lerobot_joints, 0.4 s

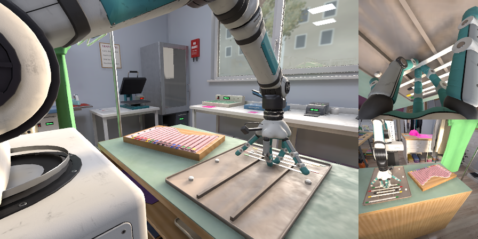R joints -1 53 75 -4 52 3, 710 3 22, -1 -5 -100, 100 1 -1, 9, tips 0 -13 147, 110 -36 132, 8 10 147, -7 10 147, -107 -35 134. Torso joints 706. Base. Camera 100 -234 299, 62 75 -21, 77 -64 -2
{"j1.pos": -1.3, "j2.pos": 53.3, "j3.pos": 74.8, "j4.pos": -3.8, "j5.pos": 52.3, "j6.pos": 3.3, "grip.pos": 6, "thumb_x.pos": 0.0, "thumb_y.pos": -13.0, "thumb_z.pos": 147.2, "index_x.pos": 110.2, "index_y.pos": -36.0, "index_z.pos": 131.7, "middle_x.pos": 7.6, "middle_y.pos": 10.1, "middle_z.pos": 146.8, "ring_x.pos": -7.2, "ring_y.pos": 9.9, "ring_z.pos": 147.1, "little_x.pos": -107.4, "little_y.pos": -34.8, "little_z.pos": 134.1, "t1.pos": 706.3, "forward.pos": 0.0, "left.pos": 0.0, "turn_left.pos": 0.0}

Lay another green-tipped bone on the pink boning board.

{"j1.pos": -1.3, "j2.pos": 52.0, "j3.pos": 75.2, "j4.pos": -3.8, "j5.pos": 53.1, "j6.pos": 3.2, "grip.pos": 0, "thumb_x.pos": 0.0, "thumb_y.pos": -9.8, "thumb_z.pos": 145.5, "index_x.pos": 110.2, "index_y.pos": -36.2, "index_z.pos": 131.8, "middle_x.pos": 6.5, "middle_y.pos": 8.4, "middle_z.pos": 145.8, "ring_x.pos": -5.1, "ring_y.pos": 7.0, "ring_z.pos": 146.5, "little_x.pos": -109.4, "little_y.pos": -35.8, "little_z.pos": 132.0, "t1.pos": 706.4, "forward.pos": -0.1, "left.pos": 0.2, "turn_left.pos": 0.0}
